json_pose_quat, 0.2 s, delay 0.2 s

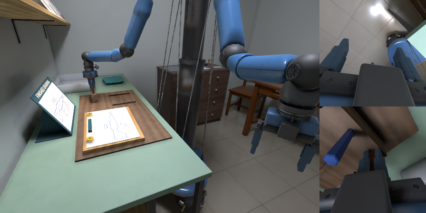R 260 -648 95, -3 -2 -100, 49 -87 1, 12. L 467 553 189, 0 0 -100, 0 -100 0, 94. Base. Camera 922 507 481, -73 -54 -41, -60 80 1
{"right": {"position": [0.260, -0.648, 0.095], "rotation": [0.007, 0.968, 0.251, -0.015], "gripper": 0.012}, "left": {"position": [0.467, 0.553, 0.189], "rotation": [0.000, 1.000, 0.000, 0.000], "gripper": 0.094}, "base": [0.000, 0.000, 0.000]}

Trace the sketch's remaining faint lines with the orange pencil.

{"right": {"position": [0.260, -0.648, 0.124], "gripper": 0.000}}
